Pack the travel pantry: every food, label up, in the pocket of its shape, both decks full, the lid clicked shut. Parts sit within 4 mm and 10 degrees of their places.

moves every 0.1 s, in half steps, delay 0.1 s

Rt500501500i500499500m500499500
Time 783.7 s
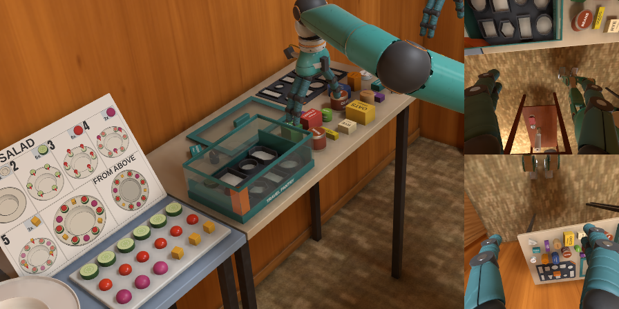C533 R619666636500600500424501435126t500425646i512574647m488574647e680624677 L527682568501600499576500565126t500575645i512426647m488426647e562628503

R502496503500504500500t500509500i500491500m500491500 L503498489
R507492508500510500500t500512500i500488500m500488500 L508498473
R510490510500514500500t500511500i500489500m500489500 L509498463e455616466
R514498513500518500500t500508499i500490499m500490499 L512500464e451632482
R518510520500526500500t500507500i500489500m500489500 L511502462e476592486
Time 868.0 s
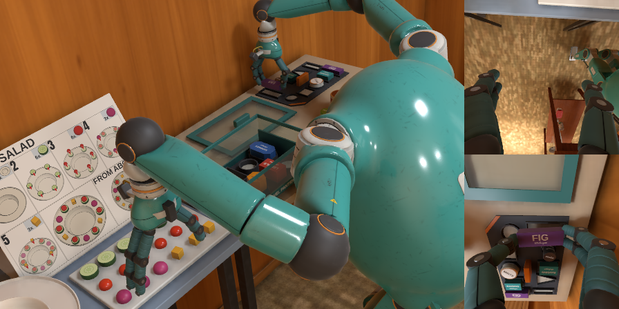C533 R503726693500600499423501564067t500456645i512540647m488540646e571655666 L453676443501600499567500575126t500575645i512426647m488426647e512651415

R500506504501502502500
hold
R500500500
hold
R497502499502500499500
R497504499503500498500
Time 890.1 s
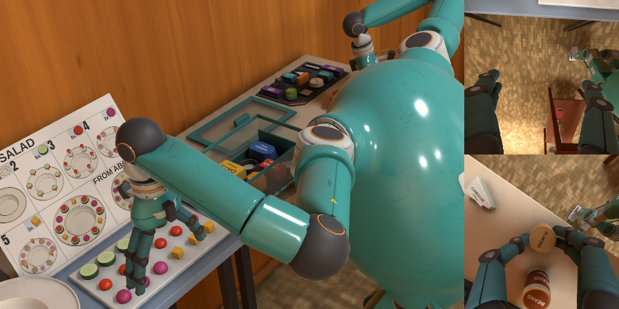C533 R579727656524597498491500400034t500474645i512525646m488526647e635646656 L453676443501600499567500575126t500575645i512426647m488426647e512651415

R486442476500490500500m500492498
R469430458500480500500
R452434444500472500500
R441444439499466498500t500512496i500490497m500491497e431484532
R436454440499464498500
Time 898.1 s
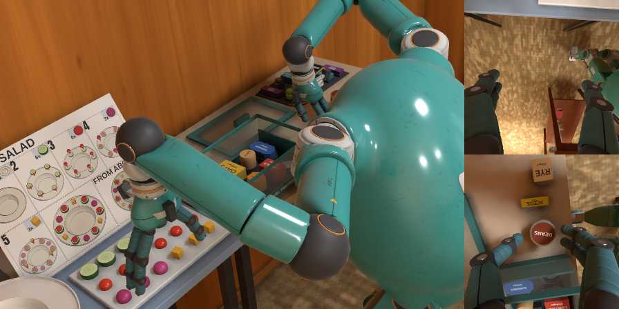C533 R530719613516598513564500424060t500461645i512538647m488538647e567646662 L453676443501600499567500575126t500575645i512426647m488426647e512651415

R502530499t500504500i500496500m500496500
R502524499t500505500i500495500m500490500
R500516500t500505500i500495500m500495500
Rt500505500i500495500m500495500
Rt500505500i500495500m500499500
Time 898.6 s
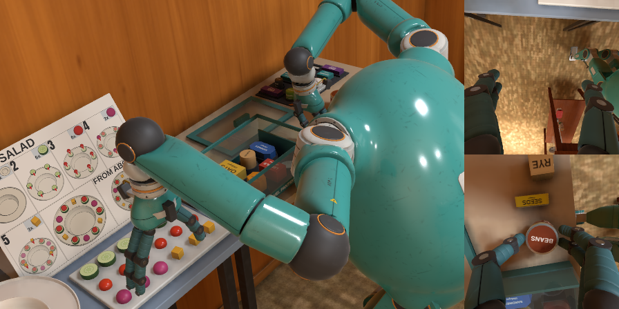C533 R531726613516598513564500424051t500465646i512534647m488532647e565651663 L453676443501600499567500575126t500575645i512426647m488426647e512651415

R500500500t500502500i500498500m500498500
Rt500509498i500494498m500492498
Rt500516496i500488497m500485497
Rt500519494i500486496m500484496
R500496500t500518495i500487497
R500480500t500517496i500488498m500486497
R498458501t500515496i500489498e510466497
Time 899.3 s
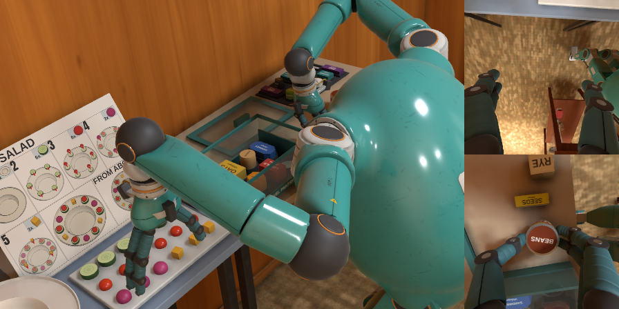C533 R531726613516598513564500424044t500469645i512530646m488531646e565651663 L453676443501600499567500575126t500575645i512426647m488426647e512651415

R489438509t500514496m500487497
R476424518499502498500t500514497i500490498
R454420524498508497500t500513497m500488498
R433424524499512494500
R426424515499516494500i500491498
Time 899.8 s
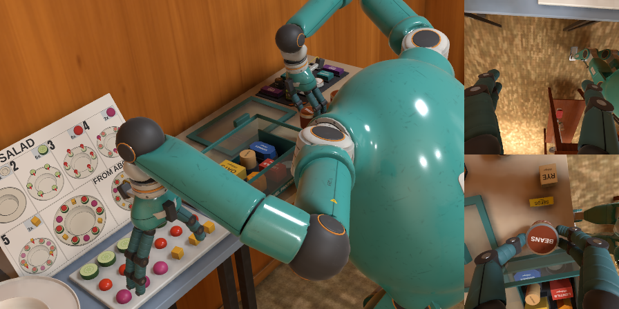C533 R525709616517598512562499422044t500469645i512530646m488531646e568641661 L453676443501600499567500575126t500575645i512426647m488426647e512651415

R425424501496520493500
R424426483495524491500t500512497e439470457
R426440466495526491500m500489497e431470447
R443482445495526491500
R467530429495524491500
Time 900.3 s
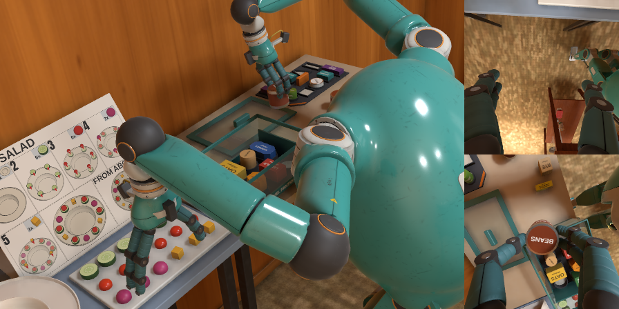C533 R504689613526596504545491411044t500469645i512530646m488531647e553634651 L453676443501600499567500575126t500575645i512426647m488426647e512651415

R493564431497518495500
R512584440497512499500
R523590450497506499500e485534502
R526584457
R522566469
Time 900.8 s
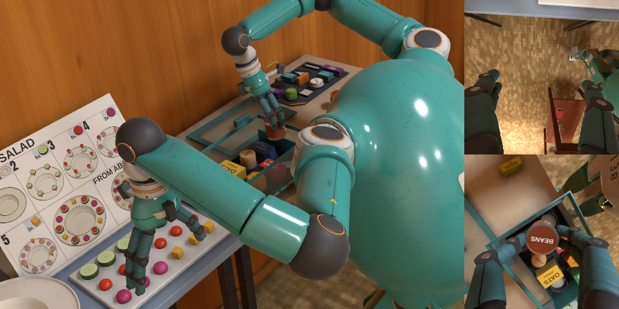C533 R503706596531595497531487406044t500469645i512530646m488530646e542642646 L453676443501600499567500575126t500575645i512426647m488426647e512651415

R514546480
R508524491498502501500
hold
hold
hold
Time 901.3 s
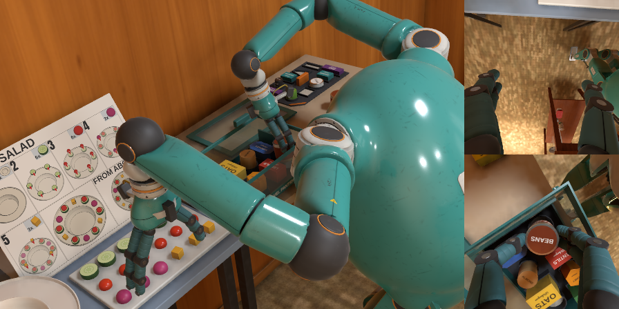C533 R507717591531595496530486406044t500469645i512530646m488530646e540647646 L453676443501600499567500575126t500575645i512426647m488426647e512651415

R503500501
R505504502
R507506501
R505508502
R503510501
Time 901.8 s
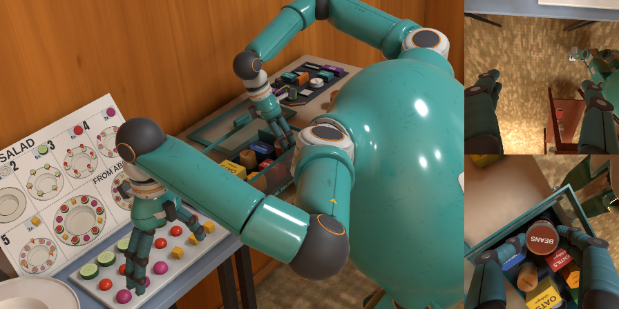C533 R508718592531595496530486406044t500469645i512530646m488531646e541648647 L453676443501600499567500575126t500575645i512426647m488426647e512651415

R502510499
R502510499
R503510501
R500510500
R500510500
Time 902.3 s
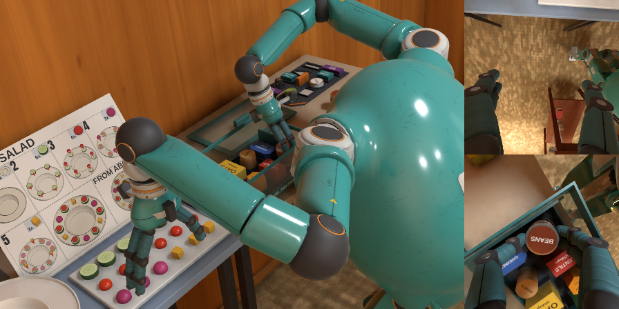C533 R509721592531595496530486406044t500469645i512530646m488530646e541650648 L453676443501600499567500575126t500575645i512426647m488426647e512651415

R500512500
R500510500t500509498i500494499m500492499
R500506500t500503500i500498500m500498500
Rt500499500i500501500m500501500
Rt500498500i500502500m500502500
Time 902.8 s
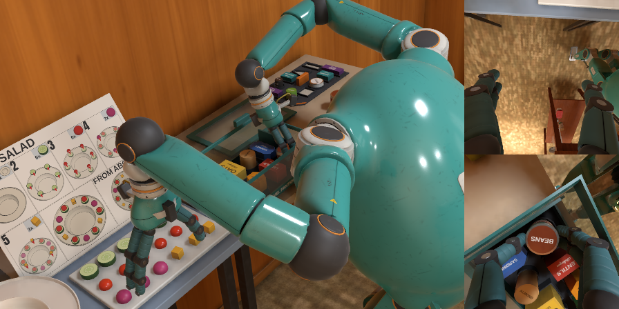C533 R509724592531595496530486406046t500468646i512531647m488531647e540651648 L453676443501600499567500575126t500575645i512426647m488426647e512651415

R498500501t500497500i500503500m500503500
Rt500497500i500503500m500503500
hold
Ri500502500
hold
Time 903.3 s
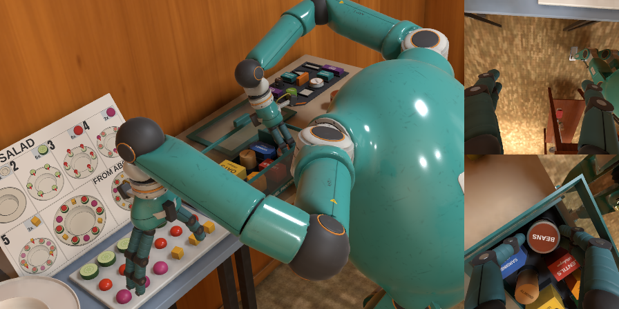C533 R508724592531595496530486406053t500464646i512535647m488535647e540651648 L453676443501600499567500575126t500575645i512426647m488426647e512651415

hold
hold
hold
R500480500i500499499e503482498
R500458500e509470500
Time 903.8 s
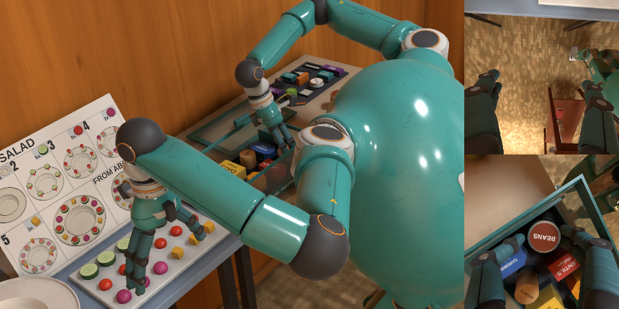C533 R509723592531595496530486406054t500464646i512536647m488535647e540651648 L453676443501600499567500575126t500575645i512426647m488426647e512651415

R501430502e513460499
R503412505500502500500t500496500i500503501m500503500e519454501
R511404519499508503500i500504501e538446511
R523412537500518504500t500497500
R536432555501526506500
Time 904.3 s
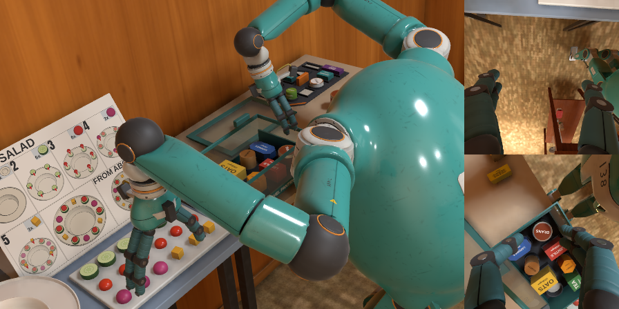C533 R510702595529596494526486404059t500461646i512537647m488537647e546640648 L453676443501600500567500575126t500575645i512426647m488426647e512651415

R546458568503532505500
R549476574504536507500e597484542
R549490574505536509500e600492535
R549502574504536507500e602498530
R549510574506536506500
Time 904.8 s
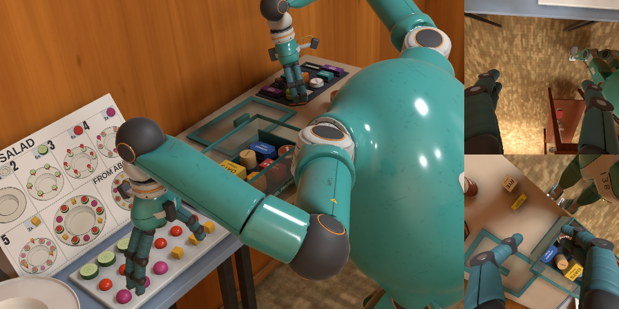C533 R522694613519598489496490401060t500461646i512538647m488538647e571634660 L453676443501600499567500575126t500575645i512426647m488426647e512651415

R546512573507534508500
R548520572506534506500
R548524572507536505500
R548526572509536504500
R549530574509536504500
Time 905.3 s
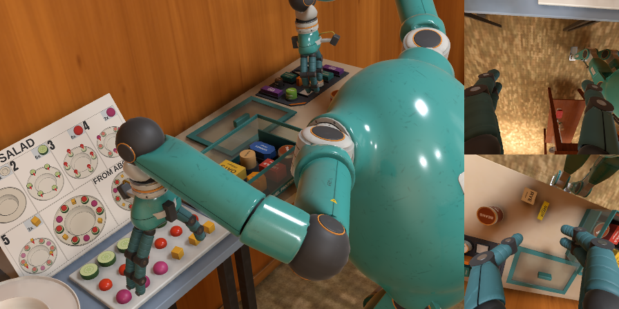C533 R535699634509599490463494407060t500461646i512538647m488538647e598637664 L453676443501600500567500575126t500575645i512426647m488426647e512651415

R548534572509534504500
R548538572509534504500
R548542572509536504500
R547548570509534504500
R543550563509530504500
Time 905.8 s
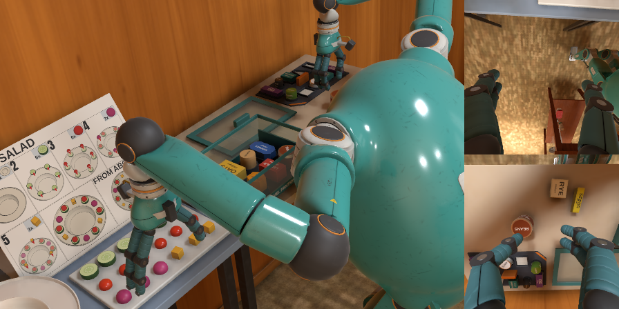C533 R548709654502600496434498425060t500461646i512538647m488538647e619642662 L453676443501600500567500575126t500575645i512426647m488426647e512651415

R530544545508522502500
R517536527504514500500
R507522512502506499500
hold
R500500500
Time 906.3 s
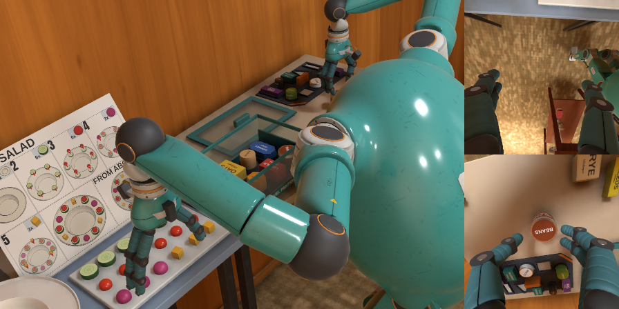C533 R553719663500600500424500436060t500461646i512538647m488538647e626645660 L453676443501600499567500575126t500575645i512426647m488426647e512651415

hold
R500502500
R498512497
R497522495498500501500
R498526497
R499526498t500504500i500496500m500496500e492498502
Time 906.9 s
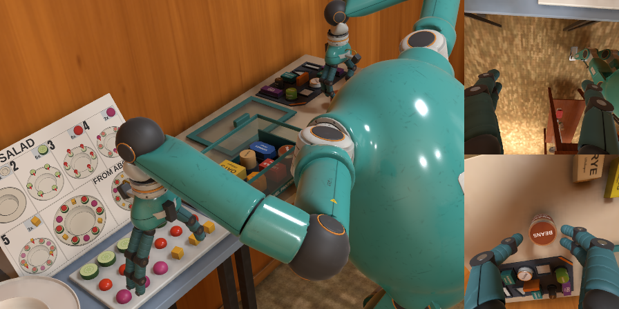C533 R553722662500600499424500435060t500461646i512538647m488538647e626646661 L453676443501600499567500575126t500575645i512426647m488426647e512651415

R501522497t500505500i500490500m500495500
R499514498t500505500i500495500m500495500
Rt500505500i500495500m500495500
Rt500505500i500496500m500495500
Rt500501500i500498500m500499500
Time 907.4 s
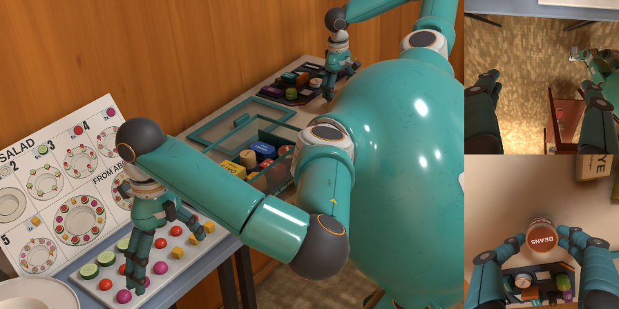C533 R553726662500600499424500435048t500466646i512532647m488533647e625646661 L453676443501600499567500575126t500575645i512426647m488426647e512651415

Rt500506499i500494499m500496499
Rt500513496i500490497m500490497
Rt500518495i500486497m500487497
R500496500t500516496i500488497m500489498
R500480500i500487497m500488498
R498458501
R500432500t500514497i500488498m500489498
R499410498
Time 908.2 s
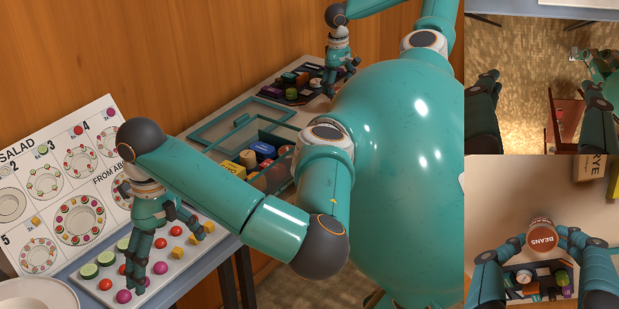C533 R553722662500600499424499435044t500469645i512530647m488530646e626645660 L453676443501600499567500575126t500575645i512426647m488426647e512651415

R500404491499504498500t500513497i500489498m500490498
R495410480499508498500
R480436456497520499500t500512497i500490497m500491498
R463464434496532500500
R453480425496536500500
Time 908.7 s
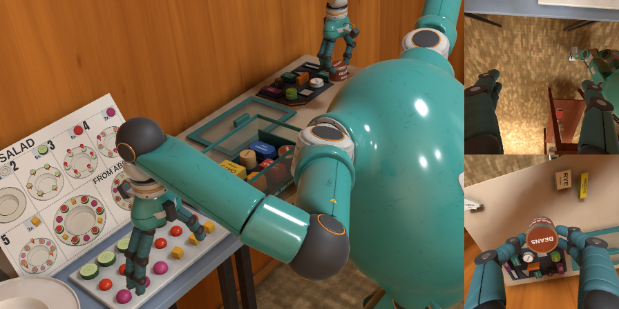C533 R551699657500600499419499442044t500469645i512530647m488530646e626641659 L453676443501600499567500575126t500575645i512426647m488426647e512651415

R450482427497536502500i500490498e445480513
R448484428497536502500e439474509
R449486430496538500500e436476509
R447490431494538501500e432480506
R447490431495536503500e432478502
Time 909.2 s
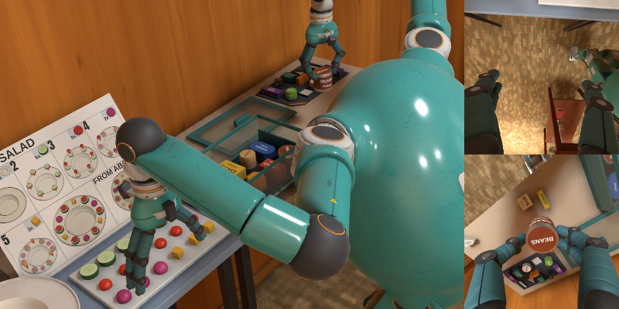C533 R538694637499600496404498473044t500469645i512530647m488530646e610636662 L453676443501600499567500575126t500575645i512426647m488426647e512651415

R445490432497536502500
R445490432497538502500
R445492432495538503500
R445494435496536505500
R445494435498536504500e427472477
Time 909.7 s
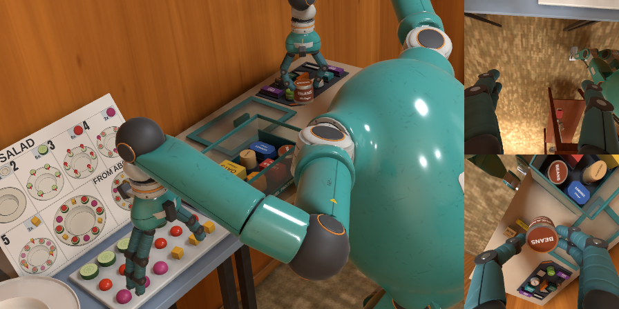C533 R523692618496600493400496508044t500469645i512530647m488530646e589630661 L453676443501600499567500575126t500575645i512426647m488426647e512651415

R445496435498536504500e428470470
R443498436498536504500e428474467
R443500436496538505500e429480464
R443498436496538505500e430478457
R443504436498536504500e430480453
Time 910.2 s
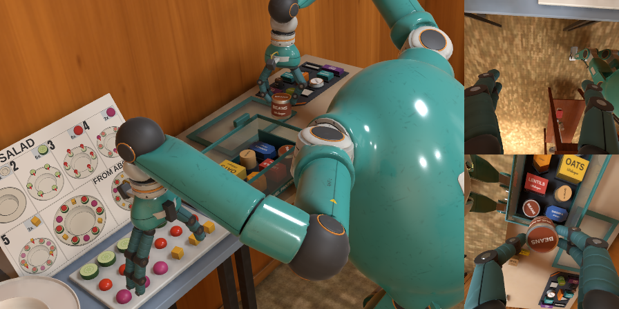C533 R508691599490599494410494542044t500469645i512530647m488530646e569623653 L453676443501600499567500575126t500575645i512426647m488426647e512651415

R441504437498536504500e431482447
R441508437498536504500
R440512438498536505500
R439514440500536504500
R437520441500536504500e438496431
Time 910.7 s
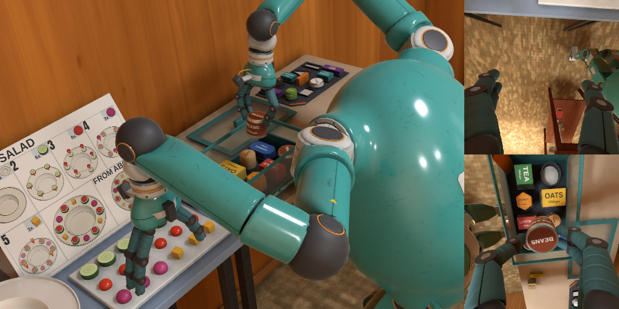C533 R491693582486599497430492571044t500469645i512530647m488530646e549619638 L453676443501600499567500575126t500575645i512426647m488426647e512651415

R437526441498536505500e443498427
R434536443498536505500
R433550451499536503500
R438564464499530503500
R447572479500522504500
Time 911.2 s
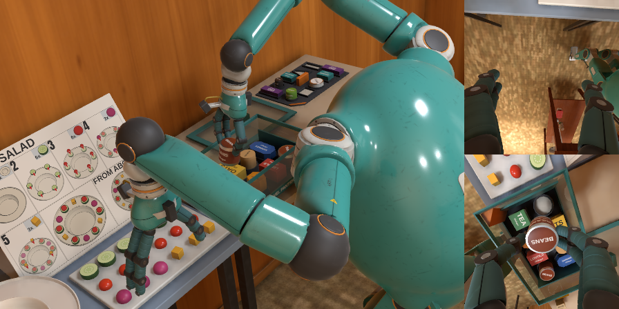C533 R473702567483598502458490590044t500469645i512530647m488530646e532621617 L453676443501600499567500575126t500575645i512426647m488426647e512651415

R464562493500512504500
R480546502499506503500e481526488
R491524505e493508492
Re500500500
hold
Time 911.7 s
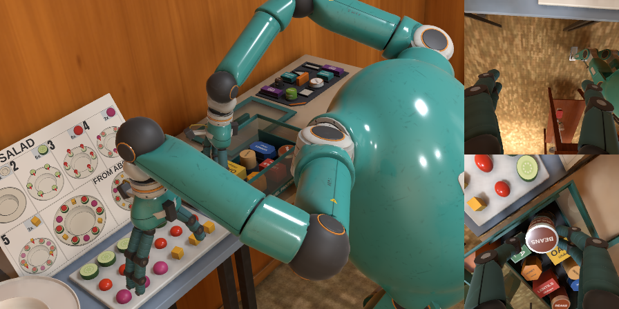C533 R464717564481598504470490595044t500469645i512530647m488530646e524630610 L453676443501600499567500575126t500575645i512426647m488426647e512651415

hold
hold
hold
R498498501502500499500
R496502505
